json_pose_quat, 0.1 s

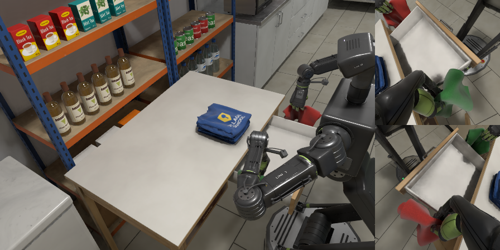R 271 -345 856, 0 -46 -89, -1 89 -46, 4, tips 14 29 125, 22 48 125, 4 48 126, -13 48 122, -27 49 109. L 271 211 851, 1 46 -89, -1 89 46, 5, tips 15 -26 125, 21 -46 124, 5 -46 125, -13 -47 121, -28 -49 109. Base. Camera -27 1015 1872, 49 -59 -64, -82 -57 -10
{"right": {"position": [0.271, -0.345, 0.856], "rotation": [0.003, 0.005, -0.972, 0.237], "gripper": 0.004, "thumb": [0.014, 0.029, 0.125], "index": [0.022, 0.048, 0.125], "middle": [0.004, 0.048, 0.126], "ring": [-0.013, 0.048, 0.122], "little": [-0.027, 0.049, 0.109]}, "left": {"position": [0.271, 0.211, 0.851], "rotation": [0.004, -0.003, 0.971, 0.238], "gripper": 0.005, "thumb": [0.015, -0.026, 0.125], "index": [0.021, -0.046, 0.124], "middle": [0.005, -0.046, 0.125], "ring": [-0.013, -0.047, 0.121], "little": [-0.028, -0.049, 0.109]}, "base": [0.000, 0.000, 0.000]}

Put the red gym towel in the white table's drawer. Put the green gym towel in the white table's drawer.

{"right": {"position": [0.271, -0.321, 0.845], "rotation": [0.001, 0.000, -0.969, 0.248], "gripper": 0.000, "thumb": [0.019, 0.069, 0.108], "index": [0.018, 0.029, 0.115], "middle": [0.005, 0.038, 0.120], "ring": [-0.012, 0.047, 0.122]}, "left": {"position": [0.272, 0.187, 0.841], "rotation": [0.005, -0.004, 0.969, 0.247], "gripper": 0.000, "thumb": [0.019, -0.065, 0.109], "index": [0.018, -0.029, 0.115], "middle": [0.005, -0.038, 0.120], "little": [-0.027, -0.049, 0.109]}}
